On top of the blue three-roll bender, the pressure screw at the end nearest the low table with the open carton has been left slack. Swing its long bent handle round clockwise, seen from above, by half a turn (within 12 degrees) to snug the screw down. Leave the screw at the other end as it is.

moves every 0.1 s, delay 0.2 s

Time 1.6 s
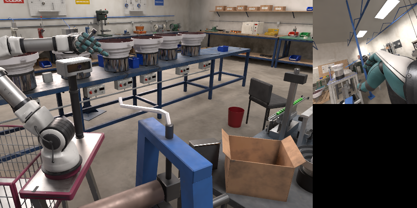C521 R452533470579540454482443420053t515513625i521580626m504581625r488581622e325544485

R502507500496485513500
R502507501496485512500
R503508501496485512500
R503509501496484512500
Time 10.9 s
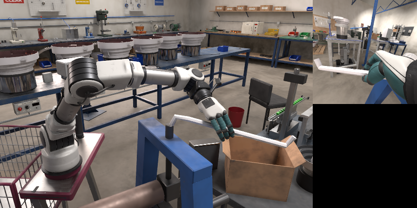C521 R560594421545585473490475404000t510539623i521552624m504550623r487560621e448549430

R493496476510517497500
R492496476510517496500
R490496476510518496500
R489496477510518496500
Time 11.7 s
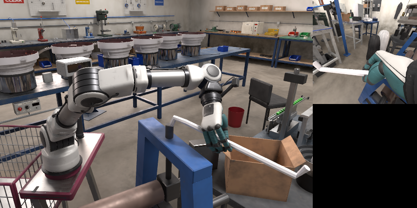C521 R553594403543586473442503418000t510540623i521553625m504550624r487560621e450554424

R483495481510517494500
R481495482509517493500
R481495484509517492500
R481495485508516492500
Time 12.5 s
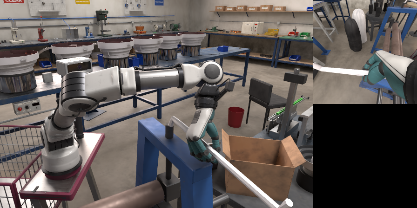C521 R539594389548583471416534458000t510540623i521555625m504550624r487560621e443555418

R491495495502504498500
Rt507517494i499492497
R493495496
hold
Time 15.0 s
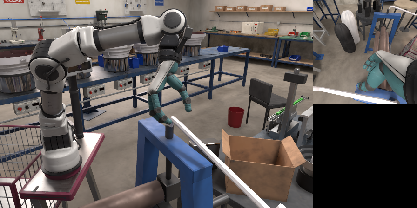C521 R513560392549582470415538464047t515516624i521577626m504577625r487578622e420534432

hold
hold
hold
hold
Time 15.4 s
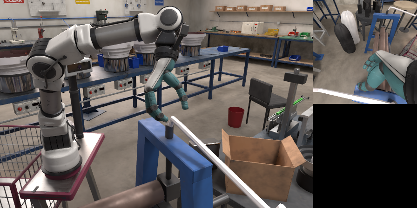C521 R512559392549582470414538465047t515516624i521577626m504577625r487578622e420533433

hold
hold
hold
hold
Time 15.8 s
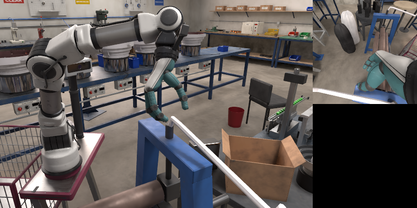C521 R512560392549582470414538465047t515516624i521577626m504577625r487578622e420533433

hold
hold
hold
hold
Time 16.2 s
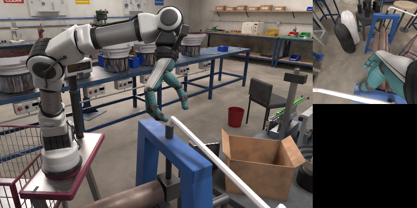C521 R512560392549582470414538465047t515516624i521577626m504577625r487578622e420533433

done
